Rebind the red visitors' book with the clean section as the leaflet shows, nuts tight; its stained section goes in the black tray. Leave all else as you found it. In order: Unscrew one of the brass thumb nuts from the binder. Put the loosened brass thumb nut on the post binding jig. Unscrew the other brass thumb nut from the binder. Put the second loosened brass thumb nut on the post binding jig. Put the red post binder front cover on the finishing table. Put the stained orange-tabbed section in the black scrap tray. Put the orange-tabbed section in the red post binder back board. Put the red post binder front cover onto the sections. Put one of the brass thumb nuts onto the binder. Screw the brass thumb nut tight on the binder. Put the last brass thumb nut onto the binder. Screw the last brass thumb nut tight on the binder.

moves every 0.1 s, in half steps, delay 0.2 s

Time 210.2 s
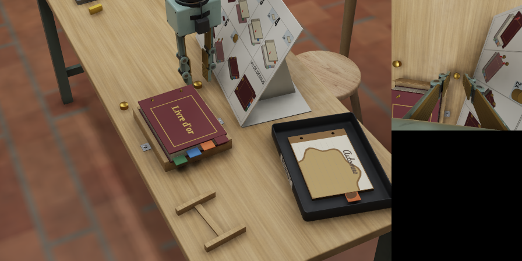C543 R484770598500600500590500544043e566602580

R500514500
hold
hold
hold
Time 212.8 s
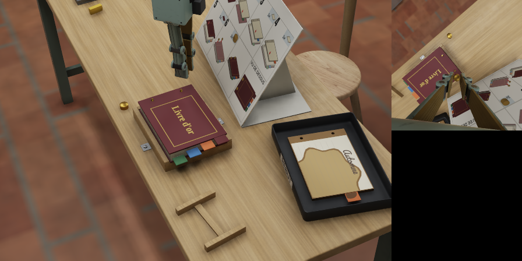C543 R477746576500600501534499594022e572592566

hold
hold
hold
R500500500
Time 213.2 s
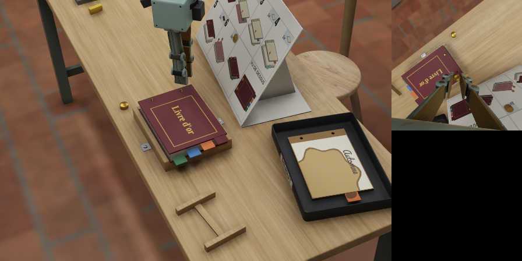C543 R476749574500600500531500595022e570594565

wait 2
R494512501
R491526504
R489534504
R493532504
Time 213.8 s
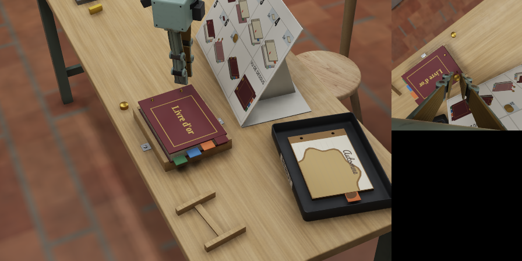C543 R476749574500600500531500595022e570594565

R494522501
R498514500
R500510500
R500510500
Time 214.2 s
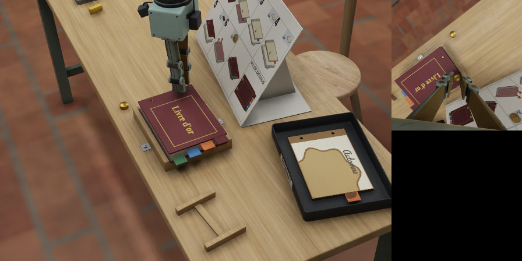C543 R474756575501600500531500595022e566599566

R500506500
hold
hold
R500502500500534500500
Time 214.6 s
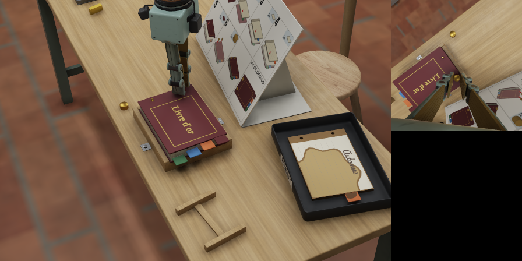C543 R474758575500600500531500595022e566600566

R500502500500568500500
R500502500500580500500
R500502500500582500500
R500502500500582500500
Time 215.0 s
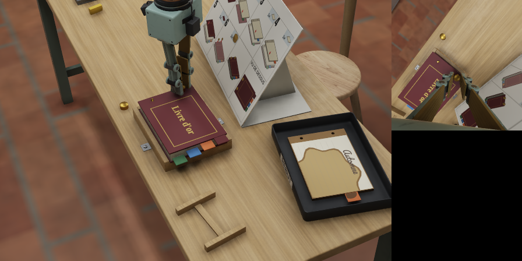C543 R474758575500600500554500584022e566600566

R500502500500580500500
R500502500500580500500
R500502500500580500500
R500502500500580500500
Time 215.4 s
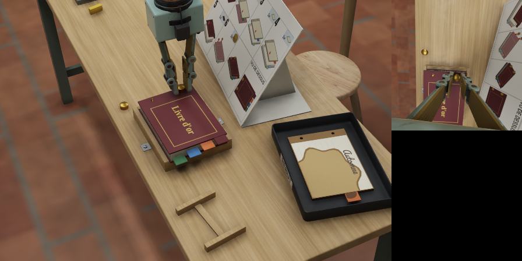C543 R474758575500600500596500529022e566600566

R500502500500580500500
R500502500500582500500
R500502500500582500500
R500502500500580500500
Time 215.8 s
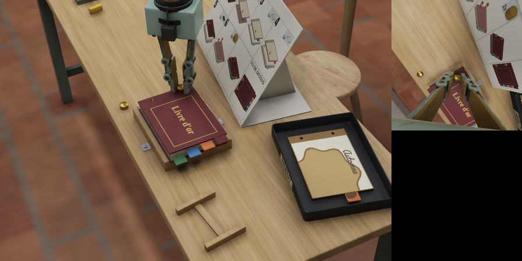C543 R474758575500600500595500468022e566600566

R500502500500580500500
R500502500500580500500
R500502500500580500500
R500502500500580500500
